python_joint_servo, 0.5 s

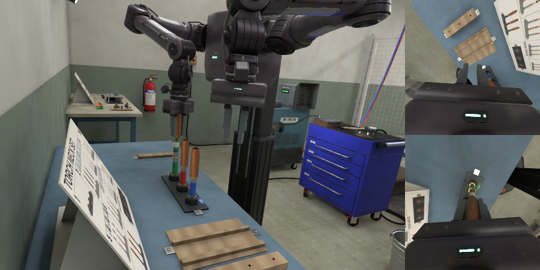R joints 99 8 -112 111 -67 0 92, 338 18 192, 0 0 -100, -99 -17 0, 26. L joints 120 70 -123 101 -83 9 -23, 449 400 286, 0 0 -100, 63 -78 0, 20. Torso joints 828. Base. Camera 867 796 434, -62 -74 -25, -78 62 8
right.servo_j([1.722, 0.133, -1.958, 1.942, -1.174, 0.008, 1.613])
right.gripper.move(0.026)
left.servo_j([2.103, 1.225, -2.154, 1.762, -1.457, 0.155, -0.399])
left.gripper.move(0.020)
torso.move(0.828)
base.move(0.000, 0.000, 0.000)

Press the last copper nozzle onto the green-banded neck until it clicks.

right.servo_j([1.671, 0.117, -2.000, 1.907, -1.142, -0.044, 1.591])
right.gripper.move(0.000)
